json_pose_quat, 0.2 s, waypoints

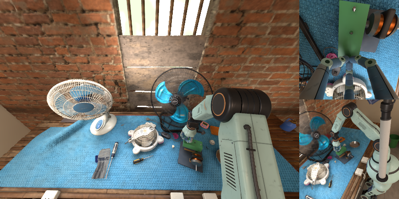R 491 -68 856, 0 0 -100, -72 69 0, 0, tips 0 -8 145, 6 5 144, -6 4 144. Base. Camera 57 211 1569, 80 1 -60, 1 -100 0
{"arm": {"position": [0.491, -0.068, 0.856], "rotation": [0.001, 0.392, -0.920, 0.001], "gripper": 0.000, "thumb": [0.000, -0.008, 0.145], "index": [0.006, 0.005, 0.144], "middle": [-0.006, 0.004, 0.144]}, "base": [0.000, 0.000, 0.000]}

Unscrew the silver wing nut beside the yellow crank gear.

{"arm": {"position": [0.493, -0.068, 0.856], "rotation": [0.001, 0.399, -0.917, 0.001], "thumb": [0.000, 0.001, 0.140], "index": [-0.001, -0.004, 0.138], "middle": [0.002, -0.002, 0.139]}}
